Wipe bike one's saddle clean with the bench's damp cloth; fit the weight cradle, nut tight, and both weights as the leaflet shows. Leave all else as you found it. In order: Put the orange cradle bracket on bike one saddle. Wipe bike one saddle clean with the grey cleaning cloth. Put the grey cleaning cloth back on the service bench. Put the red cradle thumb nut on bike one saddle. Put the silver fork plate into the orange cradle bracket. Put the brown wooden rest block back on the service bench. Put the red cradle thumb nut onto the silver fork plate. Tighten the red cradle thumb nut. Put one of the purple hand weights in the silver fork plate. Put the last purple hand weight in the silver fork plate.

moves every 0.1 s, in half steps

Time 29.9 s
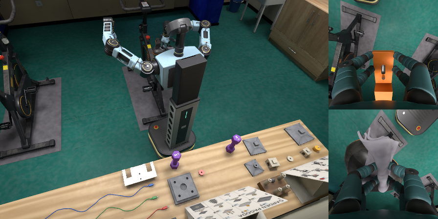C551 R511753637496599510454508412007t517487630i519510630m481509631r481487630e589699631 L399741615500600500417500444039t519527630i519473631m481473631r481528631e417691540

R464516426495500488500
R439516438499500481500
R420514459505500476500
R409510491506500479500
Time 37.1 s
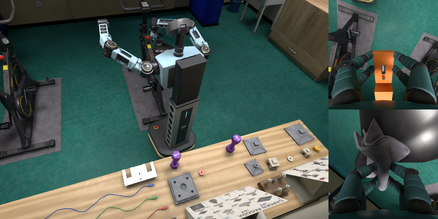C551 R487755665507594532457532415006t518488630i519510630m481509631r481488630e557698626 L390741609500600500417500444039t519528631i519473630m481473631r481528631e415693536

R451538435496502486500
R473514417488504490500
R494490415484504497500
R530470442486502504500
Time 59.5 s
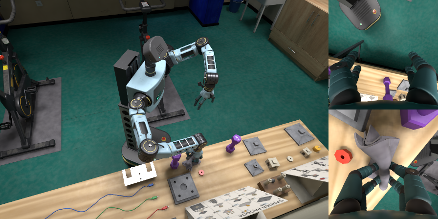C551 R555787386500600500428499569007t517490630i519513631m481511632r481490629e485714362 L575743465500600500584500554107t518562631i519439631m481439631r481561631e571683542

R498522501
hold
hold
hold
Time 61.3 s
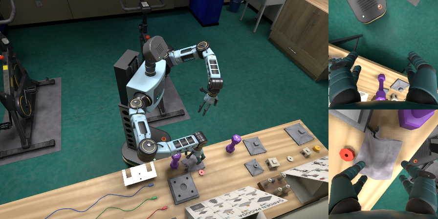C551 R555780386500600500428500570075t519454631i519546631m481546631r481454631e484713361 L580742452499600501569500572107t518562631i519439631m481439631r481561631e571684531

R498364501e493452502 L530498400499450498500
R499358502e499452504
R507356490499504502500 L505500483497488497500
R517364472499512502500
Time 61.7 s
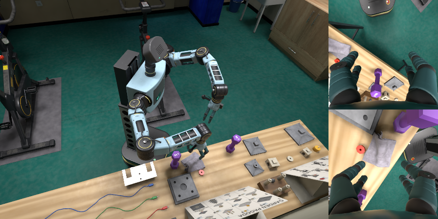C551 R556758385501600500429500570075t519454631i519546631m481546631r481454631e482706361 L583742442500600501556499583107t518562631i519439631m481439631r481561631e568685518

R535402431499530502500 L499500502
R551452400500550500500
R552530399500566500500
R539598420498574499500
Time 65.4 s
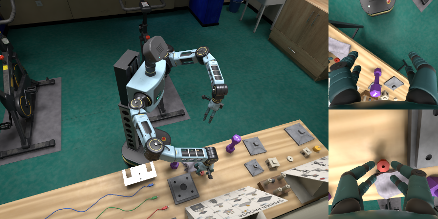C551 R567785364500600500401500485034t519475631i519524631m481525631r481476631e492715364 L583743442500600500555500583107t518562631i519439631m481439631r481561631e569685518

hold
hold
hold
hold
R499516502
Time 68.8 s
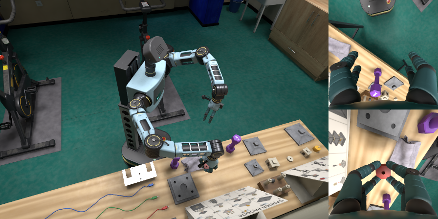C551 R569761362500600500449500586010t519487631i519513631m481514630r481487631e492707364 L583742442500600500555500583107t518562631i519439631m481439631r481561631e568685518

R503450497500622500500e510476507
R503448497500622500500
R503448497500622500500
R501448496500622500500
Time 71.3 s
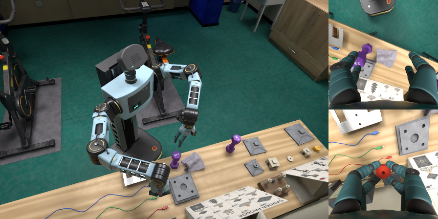C551 R493741320500600500600500502011t519487631i519514631m481514631r481487631e430698353 L533743394500600500580500560107t518562631i519439631m481439631r481561631e546685474

B468457420
B469458423
B471461429
B474465436
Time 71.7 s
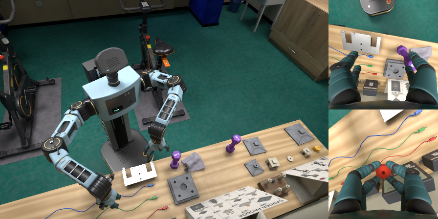C551 R443741309500600500599500483011t519487631i519514631m481514631r481487631e383698355 L496742374501600500590499544107t518562631i519439631m481439631r481561631e522685447

B478470445
B483475455
B488482467
B493489481
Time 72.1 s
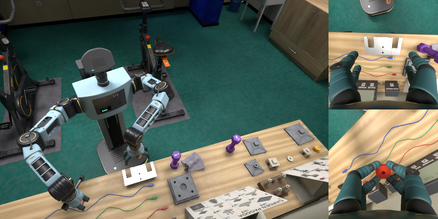C551 R406741308500600500595500469011t519487631i519514631m481514631r481487631e355698361 L468742365501600500595499531107t518562631i519439631m481439631r481561631e505685434

hold
hold
hold
hold
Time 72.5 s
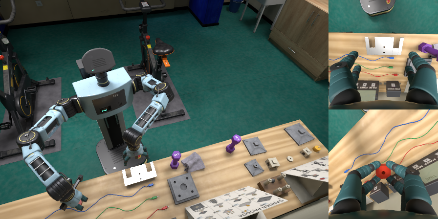C551 R406741308500600500595500469011t519487631i519514631m481514631r481487631e352698362 L468743365500600500595500530107t518562631i519439631m481439631r481561631e504685433

R493498502
hold
hold
hold
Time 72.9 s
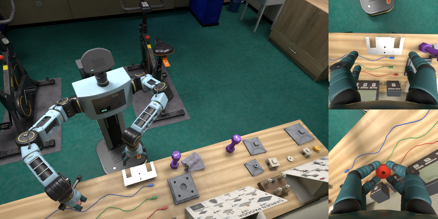C551 R405741308500600500595500469011t519487631i519514631m481514631r481487631e352698362 L468742365500600500595500530107t518562631i519439631m481439631r481561631e503685433

hold
hold
hold
L501530504
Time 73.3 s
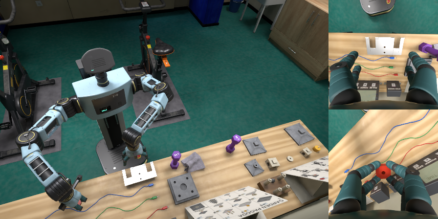C551 R405741308500600500595500469011t519487631i519514631m481514631r481487631e352698362 L468743365500600500595500530107t518562631i519439631m481439631r481561631e503685433

L505562506
L507602506
L508624507
L506640508
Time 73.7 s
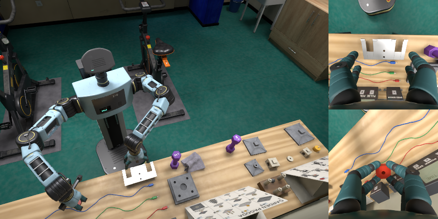C551 R406741308500600500595500469011t519487631i519514631m481514631r481487631e352698362 L469759365500600500595500530107t518562631i519439631m481439631r481561631e505690431

L505642510
L505626510
L506602508
L504566507
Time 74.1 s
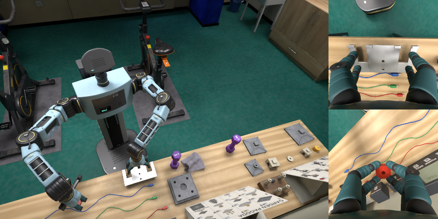C551 R406741308500600500595500469011t519487631i519514631m481514631r481487631e352698362 L469778366500600500595500530107t518562631i519439631m481439631r481561631e506699429

hold
hold
hold
hold
L499518502
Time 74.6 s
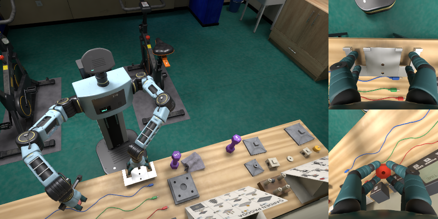C551 R405741308500600500595500469011t519487631i519514631m481514631r481487631e352698362 L469781366500600500595500530107t518562631i519439631m481439631r481561631e507701429

L499536504
L498546506
L500542506
L501528504
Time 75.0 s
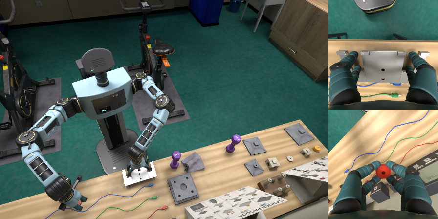C551 R405741308500600500595500469011t519487631i519514631m481514631r481487631e352698362 L469787366500600500595500530107t518562631i519439631m481439631r481561631e506704428

hold
hold
hold
hold
Lt500488500i500512500m500511500r500489500
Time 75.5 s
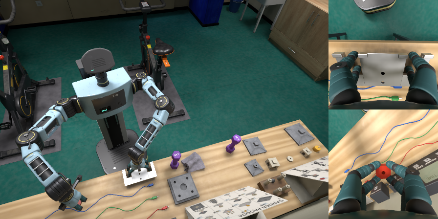C551 R405741308500600500595500469011t519487631i519514631m481514631r481487631e352698362 L469789367500600500595500530107t518562631i519439631m481439631r481561631e506705427

Lr500488500
Lt500495500i500502500m500502500r500497500
Lt500495502i500510503m500512503r500490503
Lt500484503i500528503m500529503r500473503
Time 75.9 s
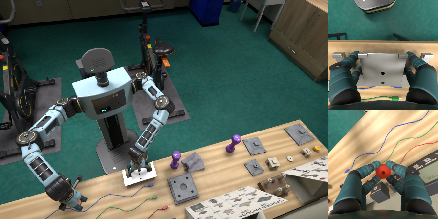C551 R406741308500600500595500469011t519487631i519514631m481514631r481487631e352698362 L469789366500600500595500530094t518555631i519445632m481444631r481556632e506705427

Lt500473501i500544498m500545498r500457498
R502498509500486500500 L501486502r500458498
R506498516500460500500 L501460502i500541497
R510498528500428500500 L501426502499504502500
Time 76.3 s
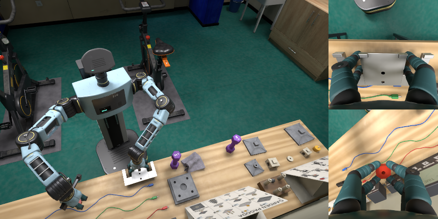C551 R406741309500600500598500480011t519487631i519514631m481514631r481487631e352698362 L469786366500600500595500530090t518553632i519447632m481445632r481555632e506704428

R511498539500402500500 L503392503500510500500
R513496546500384500500 L505366506500522500500
R515498548500374500500 L507348506500534500500
R515498546500370500500 L516342509498546499500
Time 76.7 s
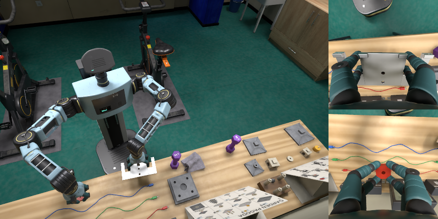C551 R408741315500600500591500542011t519487631i519514631m481514631r481487631e349699362 L470766367500600500598500518090t518553632i519446632m481445632r481555632e508696431

R517498547500370500500 L529342515498556499500
R517498549500370500500 L555360525500560500500
R517498549500370500500e493500502 L587388539500560500500
R515498548502368501500e495496503 L603422546500554500500
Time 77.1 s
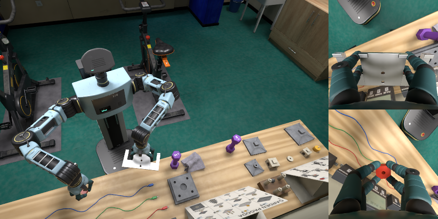C551 R410741322500600500548500588011t519487631i519514631m481514631r481487631e347700363 L477747370500600500599500490090t518553632i519446632m481445632r481555632e513688438

R517498549502368501500 L603452546500544500500
R517498549502368501500 L581474537501532498500
R515498548500370500500 L549486523
R513498546500370500500
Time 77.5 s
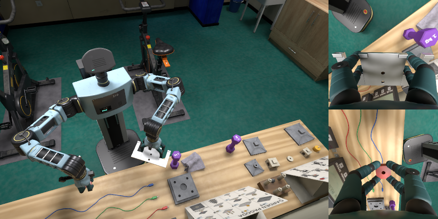C551 R413741330500600500468500595011t519487631i519514631m481514631r481487631e345700363 L491741376500600500595500469090t518553632i519446632m481445632r481555632e520688447

R513498546501370498500
R513500548502370501500
R515498548502370501500
R515498548500370500500e502500499
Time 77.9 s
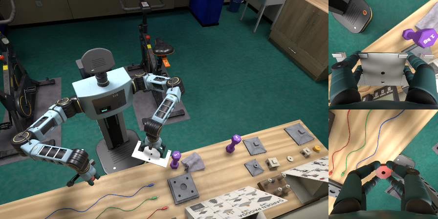C551 R415741337499600500413499550011t519487631i519514631m481514631r481487631e345701363 L492741376500600500595500469090t518553632i519446632m481445632r481555632e520688447

R515498546501368498500
R515498548501368498500 L499496504498500501500
R515498548500370500500
R515498548500370500500
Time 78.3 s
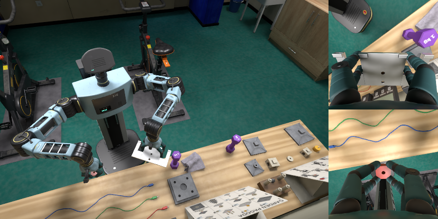C551 R418741344500600500402500479011t519487631i519514631m481514631r481487631e345702363 L491741376500600500595500469090t518553632i519446632m481445632r481555632e521687447

R515498546500370500500
R515498546502370501500e509502497
R515500548502370501500e509502497
R515498548502370501500e509500497
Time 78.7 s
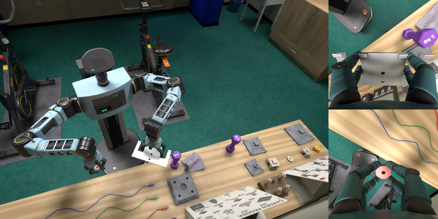C551 R420741351500600500434500425011t519487631i519514631m481514631r481487631e346702362 L492741376500600500595500469090t518553632i519446632m481445632r481555632e521688447

R515498548500368500500e509500497
R513498546500368500500
R513500546500368500500
R515500546502370501500
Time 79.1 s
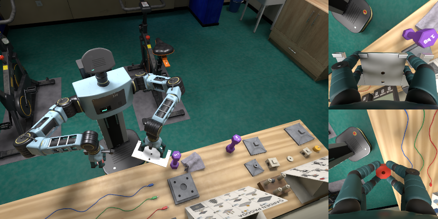C551 R423741359500600499511499401011t519487631i519514631m481514631r481487631e348702362 L492741376500600500595500469090t518553632i519446632m481445632r481555632e521688447

R515498546502370501500
R515498548502370501500
R515498548501370498500e518504495
R511500545501380498500e516502496
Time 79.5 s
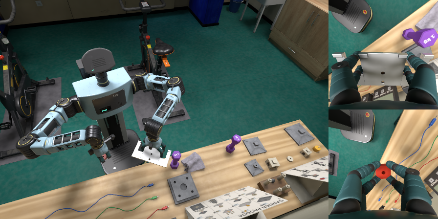C551 R425741366500600500574500433011t519487631i519514631m481514631r481487631e351704361 L492741376500600500595500469090t518553632i519446632m481445632r481555632e521688447

R511500539500396500500
R506498527500424500500
R504498516
L499498502
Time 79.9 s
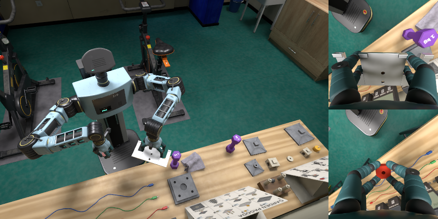C551 R426741370500600500594500466011t519487631i519514631m481514631r481487631e352704360 L492741376500600500595500469090t518553632i519446632m481445632r481555632e521688447

hold
hold
R499500502500500500500
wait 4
L497496503
hold
hold
hold
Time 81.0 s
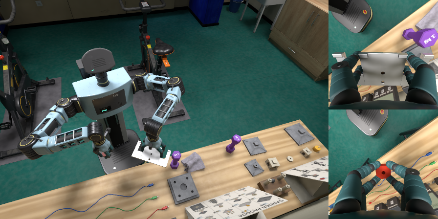C551 R426741370500600500595500468011t519487631i519514631m481514631r481487631e353704360 L491741376500600500595500469090t518553632i519446632m481445632r481555632e521688447

L499496502
B501500501
B502501504
B503502507
B504502509
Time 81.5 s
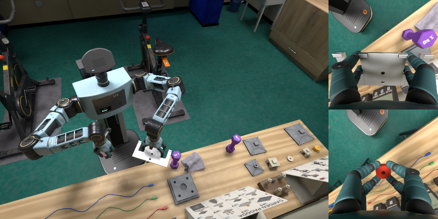C551 R428741370500600500595500469011t519487631i519514631m481514631r481487631e354704359 L493741376500600500595500470090t518553632i519446632m481445632r481555632e521688448

B505503511
B506504514
B507504516
R499498504 B508504517
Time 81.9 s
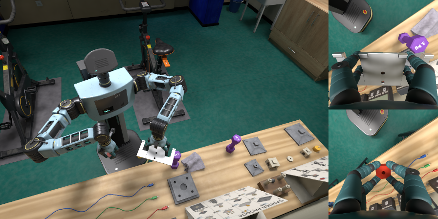C551 R434741369500600500596500473011t519487631i519514631m481514631r481487631e361704356 L499741378500600500596500473090t518553632i519446632m481445632r481555632e525688451

B508504517
B508504517
B508504517
B508504517
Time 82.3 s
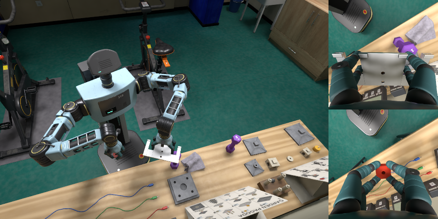C551 R442741369500600500597500478011t519487631i519514631m481514631r481487631e370704352 L506741381500600500598500478090t518553632i519446632m481445632r481555632e529688454

B508504516
B507504514
B506503512
B504502510
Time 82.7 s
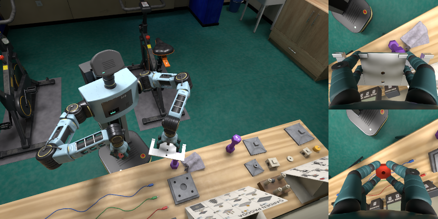C551 R449741368500600500598500482011t519487631i519514631m481514631r481487631e377704348 L513741383500600500598500482090t518553632i519446632m481445632r481555632e532688458

B503502507
B502502504
B501501502
B501500502
